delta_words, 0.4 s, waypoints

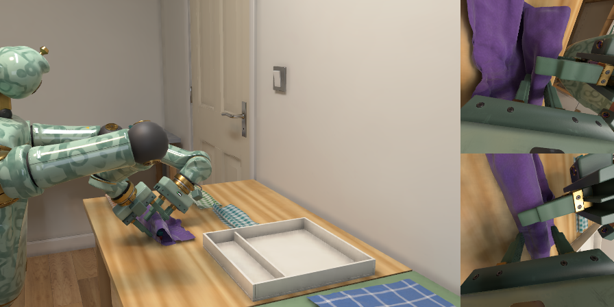R -211 482 1295, 55 76 34, 70 -65 30, 55. L -228 485 1333, -63 68 -37, -63 -73 -28, 26. Base. Camera 521, 0 21 98, 100 1 0

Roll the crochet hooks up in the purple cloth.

R right 0 tipaway 0 L left 1 tipaway 0 close 2 B500500500
